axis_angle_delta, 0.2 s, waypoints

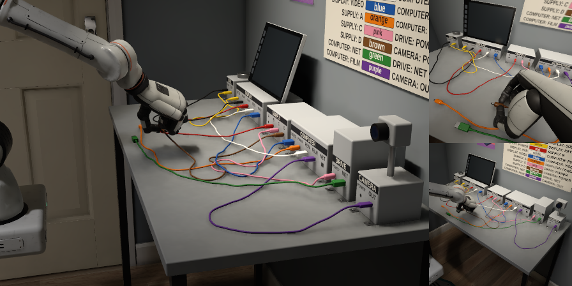R 510 96 843, -3 42 -91, 100 0 -4, 0, tips 23 53 154, 26 80 157, 9 64 88, -14 61 79, -31 60 72. Base. Camera 268 -1483 1327, 23 92 -31, 97 -24 -1

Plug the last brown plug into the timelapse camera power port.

position: 0.5 0.1 0.4; rotation: -0.04 -0.04 -1.00 8.5; gripper: 0.0; thumb: 0.4 2.1 -1.1; index: 0.5 -2.1 -1.3; middle: 0.0 0.0 0.0; ring: -0.1 0.0 0.0; little: 0.1 0.0 0.0
base: 0.0 0.0 0.0
